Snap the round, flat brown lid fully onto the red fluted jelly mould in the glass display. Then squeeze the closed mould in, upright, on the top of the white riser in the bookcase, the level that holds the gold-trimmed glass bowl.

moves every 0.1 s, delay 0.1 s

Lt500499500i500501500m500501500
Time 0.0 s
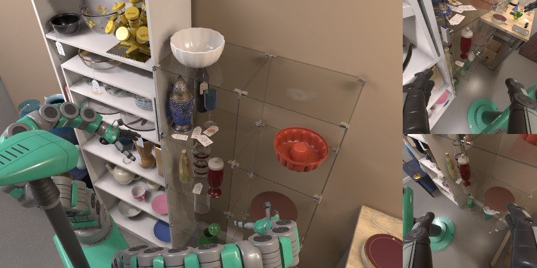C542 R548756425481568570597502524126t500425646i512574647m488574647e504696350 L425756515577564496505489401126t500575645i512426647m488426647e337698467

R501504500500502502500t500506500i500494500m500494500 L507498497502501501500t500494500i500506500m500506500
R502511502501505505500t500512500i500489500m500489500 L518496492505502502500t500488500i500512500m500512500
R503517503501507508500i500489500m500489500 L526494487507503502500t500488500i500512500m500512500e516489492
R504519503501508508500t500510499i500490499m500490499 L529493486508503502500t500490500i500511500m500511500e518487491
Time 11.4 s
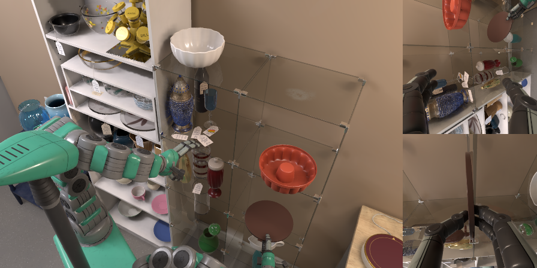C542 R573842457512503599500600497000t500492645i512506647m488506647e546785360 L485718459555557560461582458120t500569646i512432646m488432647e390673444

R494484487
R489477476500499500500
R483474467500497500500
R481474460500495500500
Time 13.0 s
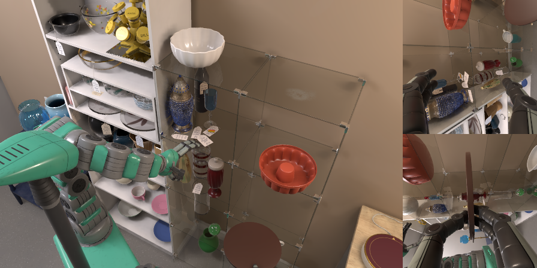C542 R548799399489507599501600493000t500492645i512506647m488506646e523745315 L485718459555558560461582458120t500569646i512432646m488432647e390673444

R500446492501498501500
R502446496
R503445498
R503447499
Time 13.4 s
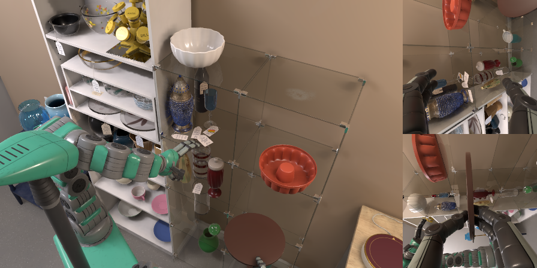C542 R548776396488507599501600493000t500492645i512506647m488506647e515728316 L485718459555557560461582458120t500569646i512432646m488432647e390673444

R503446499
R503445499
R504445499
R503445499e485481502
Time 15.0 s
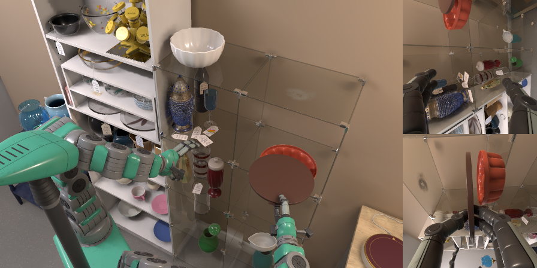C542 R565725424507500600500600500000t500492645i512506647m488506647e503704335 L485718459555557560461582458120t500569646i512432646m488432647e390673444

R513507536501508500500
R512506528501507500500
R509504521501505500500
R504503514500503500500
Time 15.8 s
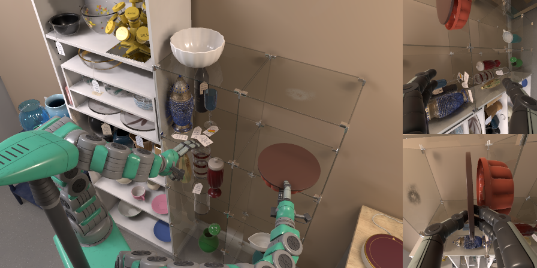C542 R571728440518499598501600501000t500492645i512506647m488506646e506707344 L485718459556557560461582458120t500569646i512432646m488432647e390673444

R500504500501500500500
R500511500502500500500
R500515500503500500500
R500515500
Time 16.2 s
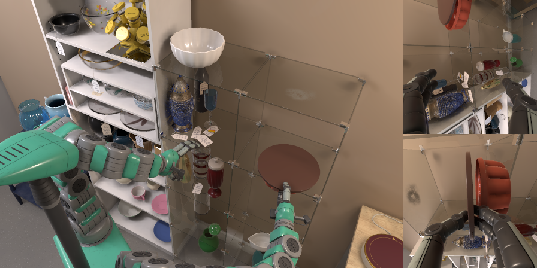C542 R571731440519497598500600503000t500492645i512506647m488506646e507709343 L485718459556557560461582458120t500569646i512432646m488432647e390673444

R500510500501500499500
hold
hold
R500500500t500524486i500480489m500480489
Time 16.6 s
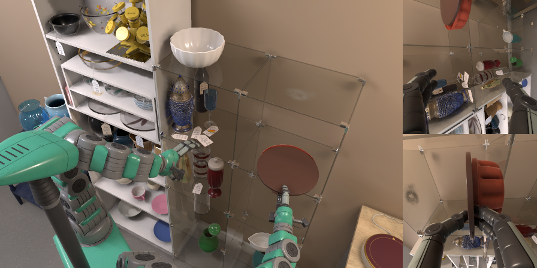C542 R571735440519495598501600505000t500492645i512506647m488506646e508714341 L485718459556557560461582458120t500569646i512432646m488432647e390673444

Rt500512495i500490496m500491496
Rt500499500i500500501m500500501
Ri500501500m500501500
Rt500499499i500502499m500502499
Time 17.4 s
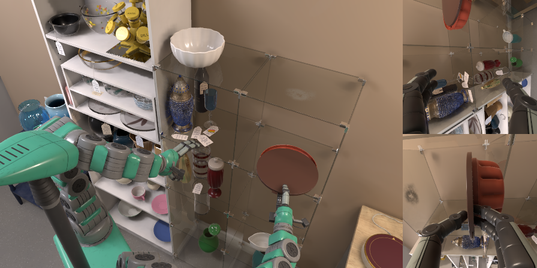C542 R571735440519495598501600505005t500488645i512510646m488510646e508713341 L485718459556557560461582458120t500569646i512432646m488432647e390673444

hold
Rt500496500
hold
hold
hold
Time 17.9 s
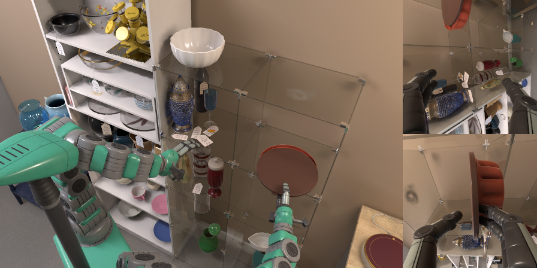C542 R571735440519495598501600505026t500478645i512521647m488521646e508714341 L485718459556557560461582458120t500569646i512432646m488432647e390673444

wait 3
R499502495
R498505488
R497504481
R496501476498500501500
R497496479493500502500
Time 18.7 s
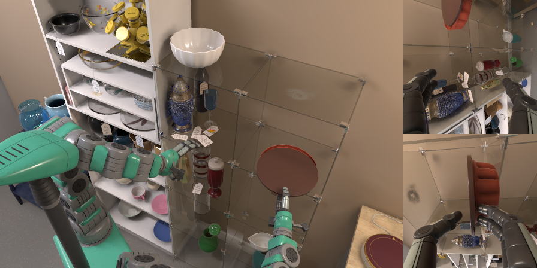C542 R570736436519495598501600505026t500478645i512521647m488521646e507714338 L485718459556557560461582458120t500569646i512432646m488432647e390673444

R501492488487499503500
R504490496484499503500
R503489499483500503500
R503491503486500503500
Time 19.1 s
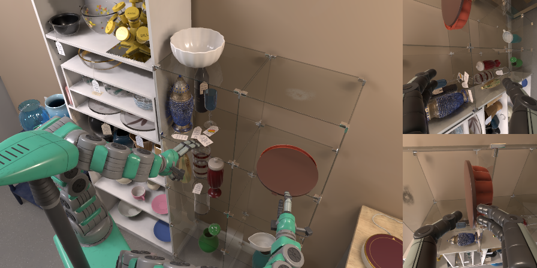C542 R570734430518511598498599489026t500478645i512521647m488521646e502702342 L485718459556557560461582458120t500569646i512432646m488432647e390673444

R505493508490501502500
R504498513495500501500
R502499515498500500500
R503500515
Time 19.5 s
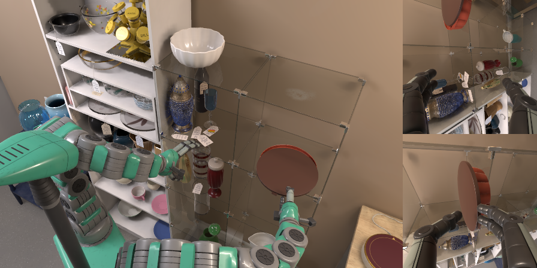C542 R572731433518527595495596473026t500478645i512521647m488521646e501693352 L485718459556557560461582458120t500569646i512432646m488432647e390673444

R503499515
R503500514
R503500514
R503500514
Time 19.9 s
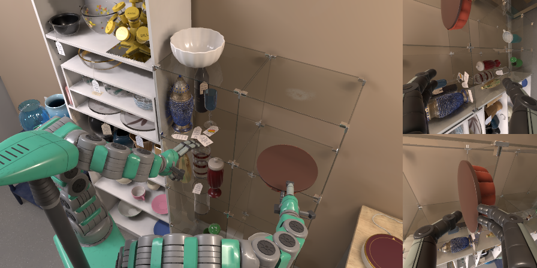C542 R573731439518528594495596473026t500478645i512521647m488521646e503693356 L485718459556557560461582458120t500569646i512432646m488432647e390673444

R502500513
R501500509
hold
R500499501
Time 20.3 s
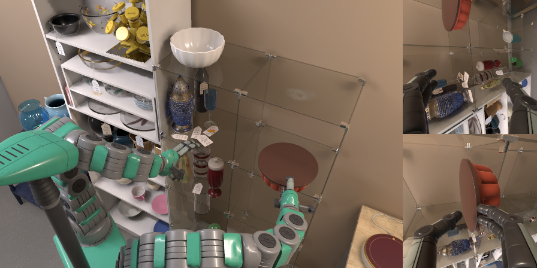C542 R574731444518528594495596473026t500478645i512521646m488521646e504693359 L485718459556557560461582458120t500569646i512432646m488432647e390673444

hold
hold
R498500490497501500500t500498500i500502500m500502500 L493504509500503501500
R496500480493501500500t500493500i500508500m500508500 L484507518499506502500
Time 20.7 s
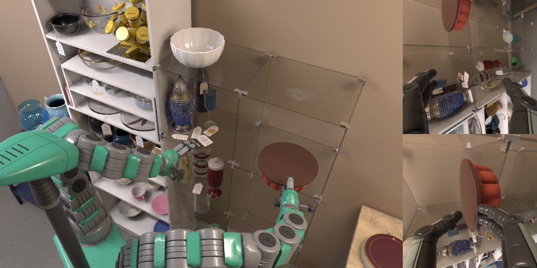C542 R574731444518528594495596473026t500478645i512521646m488521646e504693359 L485718459556557560461582458120t500569646i512432646m488432647e390673444

R494501473490501499500t500487500i500513500m500513500 L475509526498508502500e470502542
R493505472488500498500t500484500i500517500m500517500 L472511530498509503500e467504551
R493509474487500497500t500482500i500518500m500518500 L469513534498510504500e464508557
R493512478486499496500t500482500i500519500m500519500 L468512535497510504500e464511560
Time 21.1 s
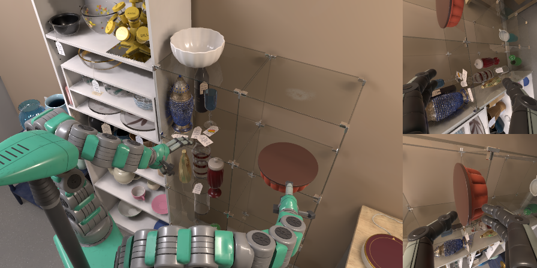C542 R572732434520539590496592461049t500466645i512532647m488532646e498688358 L476722469560560553454580461120t500569646i512432646m488432647e378675460

R493511483485497495500t500481500i500519500m500519500 L466512535497510504500e464515561
R494508488485495492500t500481500i500519500m500519500 L465510534498509504500e465519559
R497505494487489483500t500482500i500519500m500519500 L464510533499508504500e467523555
R499501498490482474500t500489500 L463509531498506504500e469526552
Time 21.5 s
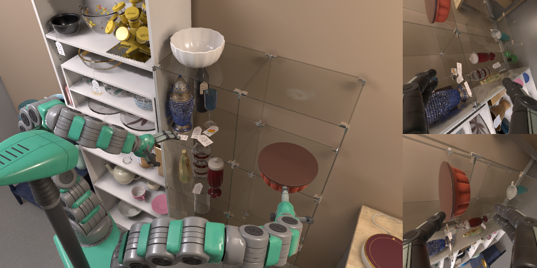C542 R569737426521555581505582443093t500444646i512555647m488554647e493684362 L462727483565564541445577467120t500569646i512432646m488432647e362681485

R500500500491475466500t500491500 L461507530498504503500e470527546
R500500500490471461500 L460505528499502503500e471527540
R500500500489470458500t500498500 L458504526e472523530
R500500501488469456500 L457502523500497503500e469516519
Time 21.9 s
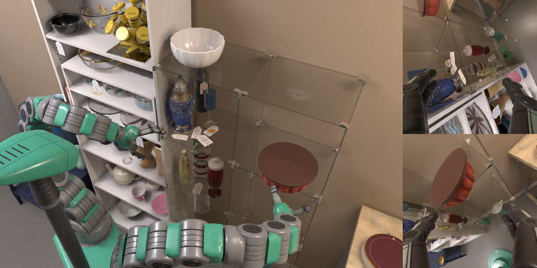C542 R569737425520557579559558443120t500430646i512568647m488567647e493684359 L446731495566566535441575470120t500569646i512432646m488432647e347694505

R500500501488468456500t500501500 L455499521500495503500e460507502
R501500500489468456500 L456497517500493502500
R501500499489470458500 L456495513500491501500
R500500500489472460500e500505492 L458494510501489501500
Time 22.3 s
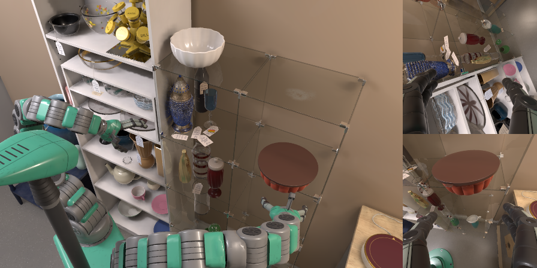C542 R569737426520557579597498477120t500431646i512568647m488568647e494687354 L427730504563568538441574467120t500569646i512432646m488432647e330700508

R500500500490473462500e501505493 L459492507501488501500
R499501500490472462500e502506492 L459491504501487500500
R500501500490473463500 L458489501502486499500
R500501501491475465500 L458487500502485498500
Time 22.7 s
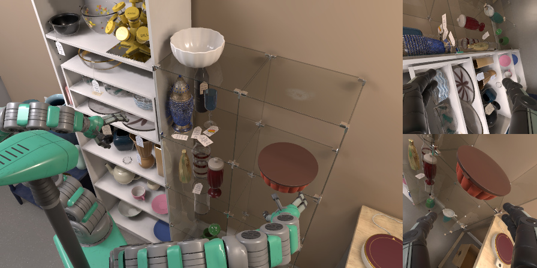C542 R569737425521557579581444519120t500431646i512568647m488568647e495689350 L409727507556567549447574458120t500569646i512432646m488432647e310699482

R500501504492478470500 L457486499502484498500
R501502512494483477500 L457486498502483498500
R503503518495488483500 L457485498502483499500
R503504521496491486500 L458485498502483499500
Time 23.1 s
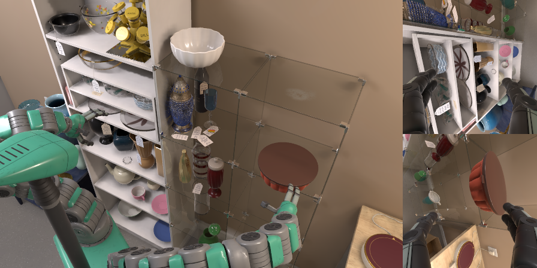C542 R569737428520557579539421547120t500431646i512568647m488568647e497692348 L390721507545564563460577450120t500569646i512432646m488432647e303703449

R504504521497493489500 L458486499502483499500
R504504522498494491500 L457487499502483498500
R503505522499495494500 L458486499502483498500e500508478
R503505522499497496500 L459486499502484499500e501506484
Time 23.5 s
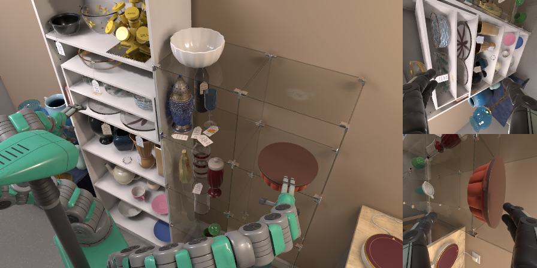C542 R571739437521558579519418554120t500431646i512568647m488568647e500693353 L372715506530561574475579445120t500569646i512432646m488432647e304707432

R504505522 L463488499501485499500e501503488
R504504522 L467490500501486499500
R504504522 L473491500501488499500e502498488
R504504521 L480492501501491499500e502496488
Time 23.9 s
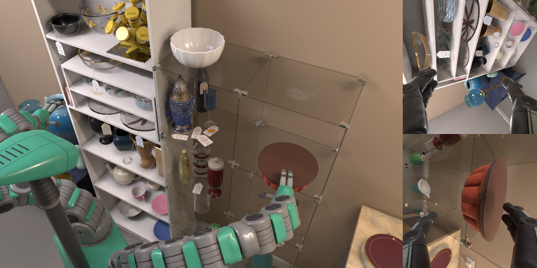C542 R572741446520558579515418556120t500431646i512568647m488568647e503693360 L356710506515558580489581443120t500569646i512432646m488432647e304709426

R504503521 L487495501501494500500e502497493
R504502520 L493498500
R504502518 L498499500
R504501515
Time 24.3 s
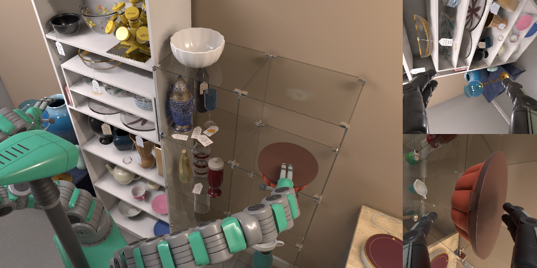C542 R574743455520558579515418556120t500431646i512568647m488568647e506694367 L350708506508557582494582443120t500569646i512432646m488432647e304708422

R503501510
R501501505
hold
hold
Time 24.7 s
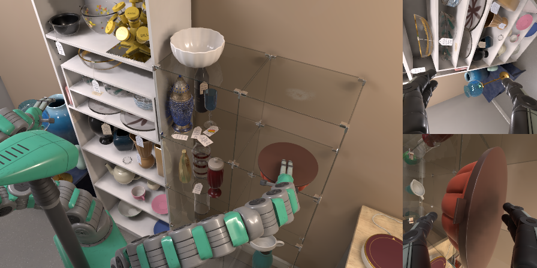C542 R575743459520558579515418556120t500431646i512568647m488568647e508694370 L350708506508557582494582443120t500569646i512432646m488432647e304708422

R501503500
R501506500
R500507500
R500506500
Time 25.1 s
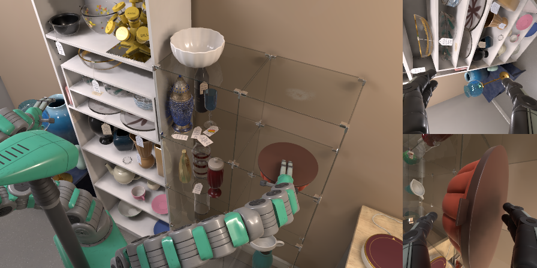C542 R575744460521557579515418556120t500431646i512568647m488568647e508695370 L350708506508557582494582443120t500569646i512432646m488432647e304708422

R500506500
R499505500
R499505500
R499506500i500499500
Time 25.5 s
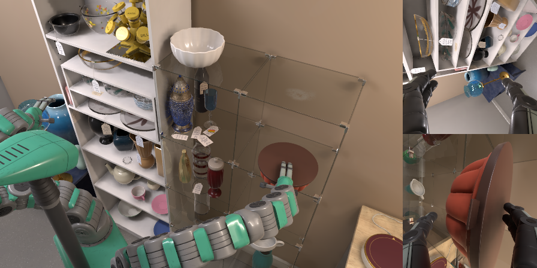C542 R575747459521557579515418555121t500431646i512569647m488569646e509696370 L350708506508557582494582443120t500569646i512432646m488432647e304708422

R499506500
R499506501i500496501m500496501
R500506501i500494502m500494502
R500507501i500492502m500492502
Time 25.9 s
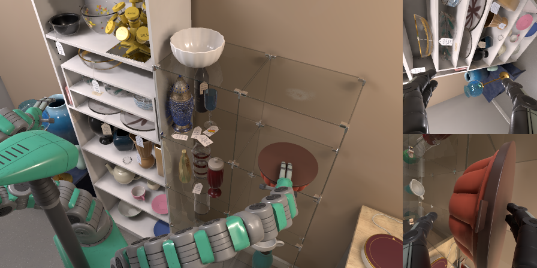C542 R575748459521557580514418555126t500431646i512573645m488573645e509697369 L350708506508557582494582443120t500569646i512432646m488432647e304708422

R500507501i500490503m500490503
R500507501i500487504m500488504
R500507501i500485505m500485505
R500507501i500483505m500483505
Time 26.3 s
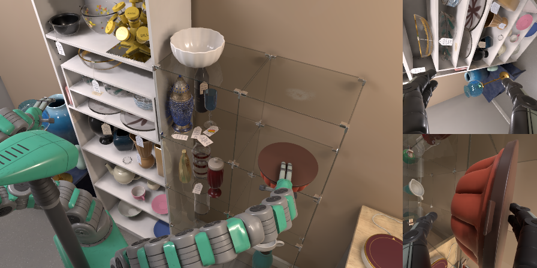C542 R575749459521556580514417554126t500431646i512576643m488576643e509698368 L350708506508557582494582443120t500569646i512432646m488432647e304708422

R500508501i500481506m500481506
Ri500479506m500479506
Ri500477506m500477506
R500507502i500474507m500475507
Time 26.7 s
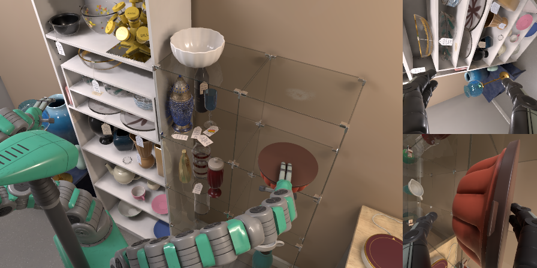C542 R575750459521555581514417553126t500431646i512577643m488577643e509699367 L350708506508557582494582443120t500569646i512432646m488432647e304708422

Ri500473507m500473507
Ri500471507m500471507
Ri500470507m500470507
Ri500468507m500468507
Ri500467507m500467507
R500508501i500466506m500466507
Ri500465506m500465507
Ri500464506m500464506
R500508501t500498500i500466507m500466507
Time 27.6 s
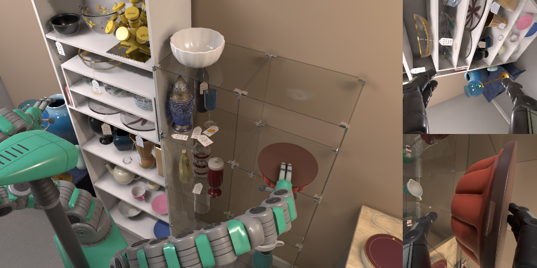C542 R575749459522554581514416553126t500431646i512574644m488574645e509699367 L350708506508557582494582443120t500569646i512432646m488432647e304708422

R500503502i500465507m500465507
R501496503t500498500i500465507m500465507
R501493503i500467506
R501492503m500472505
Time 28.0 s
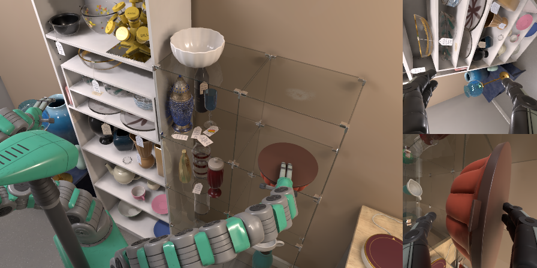C542 R575746460521555581514417553118t500429646i512564649m488564649e509697368 L350708506508557582494582443120t500569646i512432646m488432647e304708422

R501492502i500478503m500479503
R500493501i500485502m500485502
R500495499i500492501m500492501
R500497498i500499500m500499500
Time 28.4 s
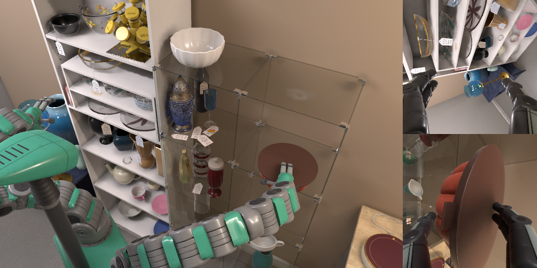C542 R575742460521557580514418555104t500429646i512549652m488549652e508695371 L350708506508557582494582443120t500569646i512432646m488432647e304708422

Ri500505499m500505499
Ri500510498m500509498
Ri500517497m500516497
Ri500517496m500517496
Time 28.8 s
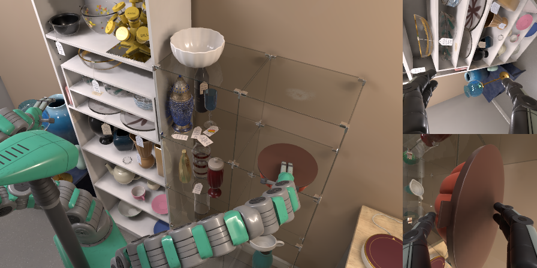C542 R575742460521557579515418555109t500429646i512554651m488554651e508694371 L350708506508557582494582443120t500569646i512432646m488432647e304708422

Ri500513497m500513497
Rm500508498
Ri500503499m500504499
R500500500502500499500t500509500i500497499m500498499
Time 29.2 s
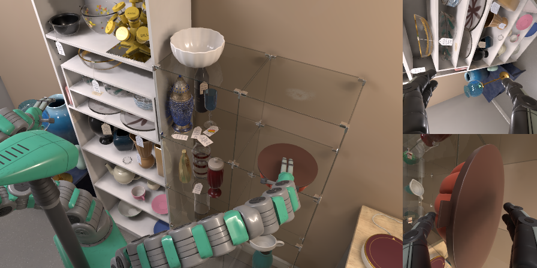C542 R575742460521557579515418556124t500429646i512569647m488569648e508694371 L350708506508557582494582443120t500569646i512432646m488432647e304708422

R499501498506500498500t500508500i500497499
R499502496510499498500t500505499i500497499m500497499
R498503495514498497500t500501500i500496500m500496500
R496504495517498496500t500501500i500495500m500496500
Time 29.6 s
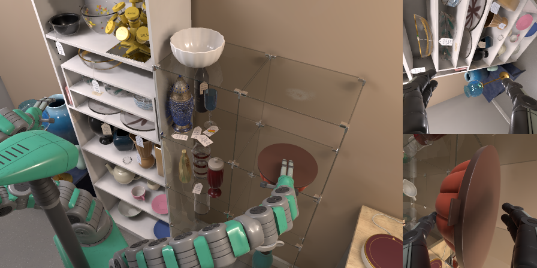C542 R575742459521548585512413547113t500436645i512566647m488566647e509698366 L350708506508557582494582443120t500569646i512432646m488432647e304708423

R496504495518498496500t500502500i500495500m500495500
R497505495518498496500i500495500m500496500e507544470
R497506495518499496500t500502500i500495500m500496500e506544475
R497505495516499496500t500502500i500495500m500496500e505541480
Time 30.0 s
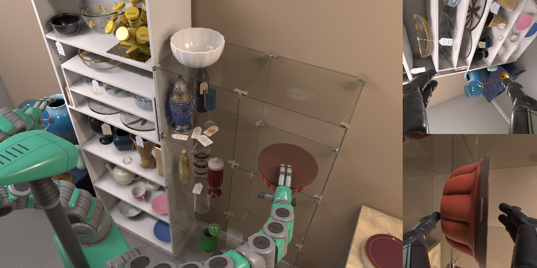C542 R574743457522523595505403523105t500438645i512560647m488561647e511715351 L350708506508557582494582443120t500569646i512432646m488432647e304708423

R498503496514498497500t500503500i500495500m500496500e505530487
R498503497511498498500t500503500i500495500m500496500e506519493
R499503497509499498500t500503500i500495500m500496500e504512496
R500501498506500498500t500503500i500495500m500496500e503506498
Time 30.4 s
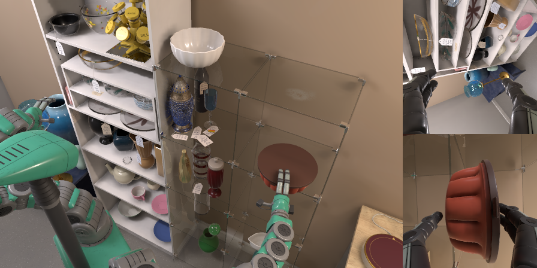C542 R573745456521504598501400504097t500441646i512554647m488556647e513729345 L350708506508557582494582443120t500569646i512432646m488432647e304708422

Rt500504500i500495500m500496500e502502500
R499499500500499500500t500504500i500495500m500495500
Rt500504500i500495500m500495500
R500500500t500504500i500495500m500495500
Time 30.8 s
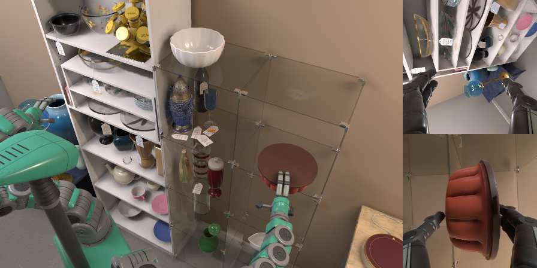C542 R573744455520500598500400500088t500445646i512548646m488552647e514730344 L350708506508557582494582443120t500569646i512432646m488432647e304708422

Rt500504500i500495500m500495500
Rt500504500i500495500m500495500
Rt500504500i500495500m500495500
Rt500504500i500495500m500495500
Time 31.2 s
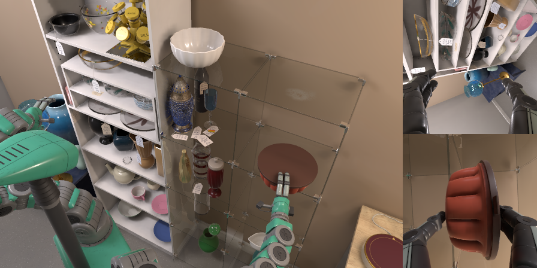C542 R573744455520500598500400500078t500450646i512543646m488546647e514730344 L350708506508557582494582443120t500569646i512432646m488432647e304708422

Rt500504500i500500501m500495500
Rt500504500i500501500m500495500
Rt500499500i500499500m500499500
Rt500507500i500492499m500495500
Rt500518498i500485498m500486498
Rt500530495i500477496m500477496
Rt500532494i500475496m500475496
Rt500533493i500473495m500473495
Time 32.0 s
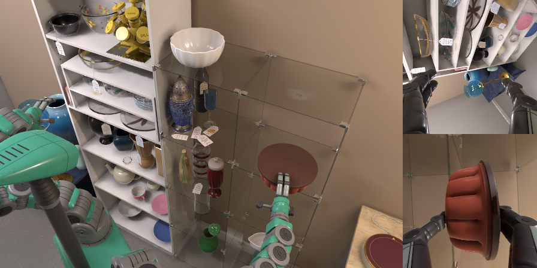C542 R573744455520500598500400500069t500455645i512541646m488541646e514730345 L350708506508557582494582443120t500569646i512432646m488432647e304708422

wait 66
R497489494e495486498
R492478487500499500500e488472495
R485472477500498500500i500474496e481466489
R478471470500496500500e476471483
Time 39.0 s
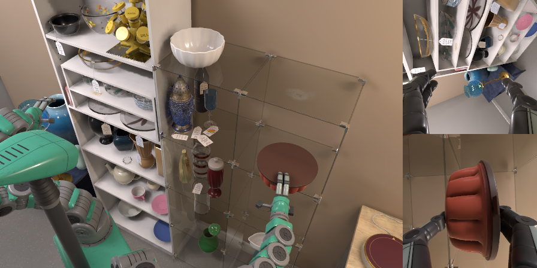C542 R571740453520500598500400500069t500455645i512541646m488541646e512724343 L350708506508557582494582443120t500569646i512432646m488432647e304708422

R473472464501494500500e473477478
R472474461501493500500i500474495
R471475461501493500500
R470475463500492499500
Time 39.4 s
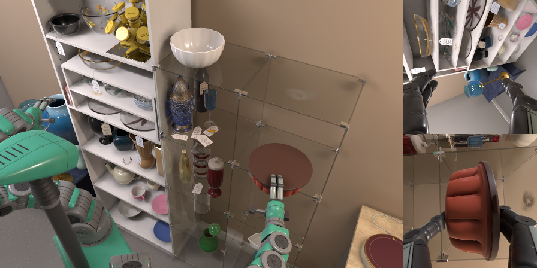C542 R560729439514500599500400500069t500455645i512541647m488541646e500714335 L350708506508557582494582443120t500569646i512432646m488432647e304708422

R466474468500492499500
R461474475501492500500
R456474488501491500500
R454477500501491500500
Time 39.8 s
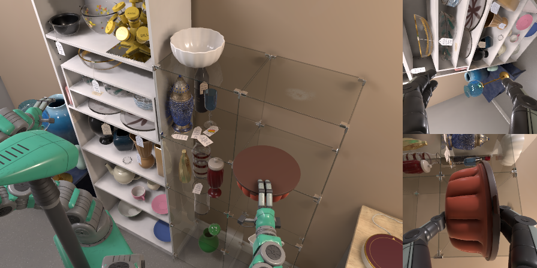C542 R546718426504501600500400501069t500455645i512541647m488541646e487707327 L350708506508557582494582443120t500569646i512432646m488432647e304708422

R453479512501492500500
R454481519501493500500
R455482523501493500500
R454483526501493500500
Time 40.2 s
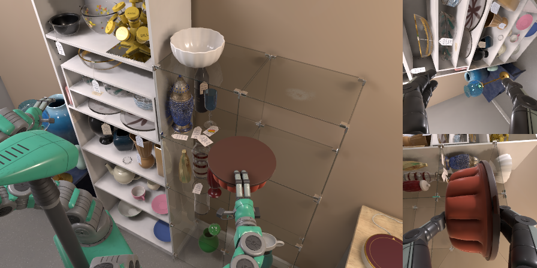C542 R526709429494501600500400501069t500455645i512541647m488541646e476703328 L350708506508557582494582443120t500569646i512432646m488432647e304708422

R454483527500493500500
R456483526500493500500e482489512
R456483525501494500500e482490512
R455485526501494500500e483493510
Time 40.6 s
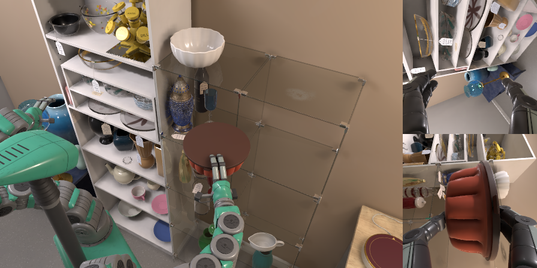C542 R507702440485501599500400501069t500455645i512541647m488541646e468698332 L350708506508557582494582443120t500569646i512432646m488432647e304708422

R454487526501494500500e484495510
R453488527501495500500e484495510
R454489527501496500500e485495509
R454490527501496500500e487496509
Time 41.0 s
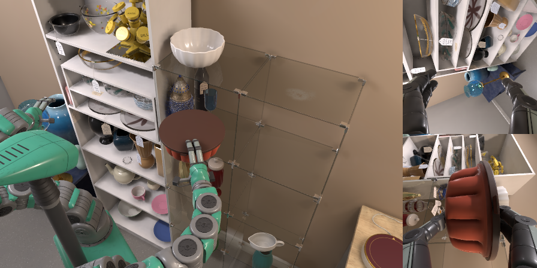C542 R488697451478501597500400501069t500455645i512541647m488541646e460695337 L350708506508557582494582443120t500569646i512432646m488432647e304708422

R452492526501496500500e488497509
R453494527501497500500e491497509
R454496526501497500500
R456497525501498500500
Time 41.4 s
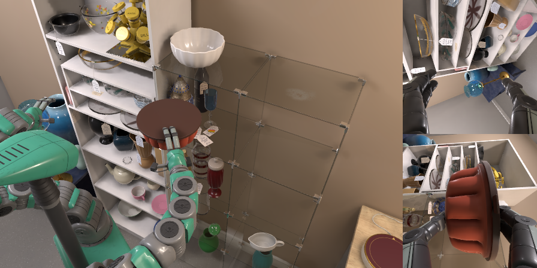C542 R468694463473501596500400501069t500455645i512541647m488541646e455693341 L350708506508557582494582443120t500569646i512432646m488432647e304708422

R460498522
R463499520501499500500
R465499519
R467500518500499500500e509498512
